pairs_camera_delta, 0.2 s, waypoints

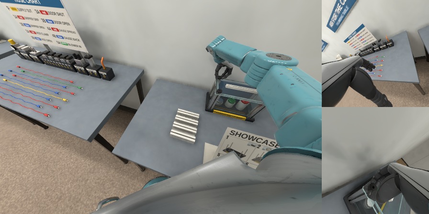R 380 -196 692, 0 61 79, 100 -3 2, 20, tips 16 30 124, 24 64 125, 7 64 125. L -479 -2 227, 0 62 79, 34 74 -58, 96, tips 15 12 123, 21 -106 124, 4 -106 125. Base. Head -20 52. Camera 1390, 0 -62 -79

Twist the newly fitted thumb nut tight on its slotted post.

R: position x=-1 y=-1 z=-2 rotation rx=+0.0 ry=-0.3 rz=-0.4 grip=-15 thumb thumb_x=+1 thumb_y=+8 thumb_z=-2 index index_x=-1 index_y=-5 index_z=-1 middle middle_x=+0 middle_y=-4 middle_z=-1 | L: position x=+0 y=+1 z=+0 | base forward=+0 left=+0 turn_left=+0.0
